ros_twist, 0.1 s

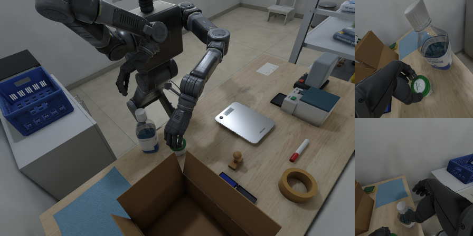R 297 -314 1172, 55 -38 -75, -58 -82 0, 62, tips 15 9 124, 21 85 125, 4 86 126, -12 86 122, -27 88 109. L 442 -273 982, 0 0 -100, -16 99 0, 44, tips 15 -11 124, 21 -69 125, 4 -71 125, -13 -68 122, -27 -70 109. Camera 844 -557 1596, -56 42 -71, 67 73 -9

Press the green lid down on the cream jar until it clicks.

right_twist: {linear: {x: 0.000, y: 0.000, z: 0.000}, angular: {x: 0.00, y: 0.00, z: 0.00}}
right_gripper: {position: 0.062}
right_thumb: {thumb_x: 0.000, thumb_y: 0.000, thumb_z: 0.000}
right_index: {index_x: 0.000, index_y: 0.000, index_z: 0.000}
right_middle: {middle_x: 0.000, middle_y: 0.000, middle_z: 0.000}
right_ring: {ring_x: 0.000, ring_y: 0.000, ring_z: 0.000}
right_little: {little_x: 0.000, little_y: 0.000, little_z: 0.000}
left_twist: {linear: {x: -0.003, y: 0.003, z: -0.051}, angular: {x: 0.00, y: 0.00, z: 0.00}}
left_gripper: {position: 0.031}
left_thumb: {thumb_x: 0.000, thumb_y: -0.055, thumb_z: 0.000}
left_index: {index_x: 0.000, index_y: 0.000, index_z: 0.000}
left_middle: {middle_x: 0.000, middle_y: 0.000, middle_z: 0.000}
left_ring: {ring_x: 0.000, ring_y: 0.000, ring_z: 0.000}
left_little: {little_x: 0.000, little_y: 0.000, little_z: 0.000}
